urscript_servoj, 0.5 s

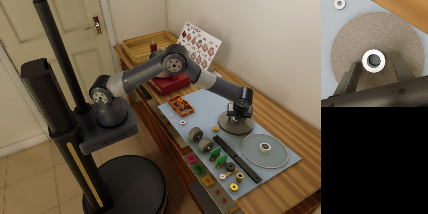R joints 35 69 48 24 63 85, 621 -291 42, 24 28 -93, 75 -66 0, 56. Torso joints 515. Base. Camera -44 -858 841, 31 70 -65, 89 -46 -7
servoj([0.6092, 1.2060, 0.8294, 0.4237, 1.0996, 1.4891])
rq_move(125)
set_torso([0.515])
set_base([0.000, 0.000, 0.0000])

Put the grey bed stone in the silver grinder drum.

servoj([0.6101, 1.2081, 0.8255, 0.4253, 1.1061, 1.4905])
rq_move(253)
set_base([0.000, 0.000, 0.0001])
